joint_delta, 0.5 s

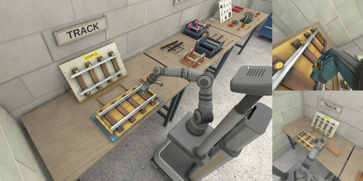R joints 33 19 47 97 27 53 -87, 485 155 90, 13 3 -99, 15 99 5, 7, tips 15 25 90, 15 52 92, 6 37 54. Torso joints 418. Base. Camera -7 750 969, 46 -49 -74, -69 -72 4

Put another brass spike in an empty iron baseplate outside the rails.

R329505529511452410630493t500503498i500496498m500500500 B500500500
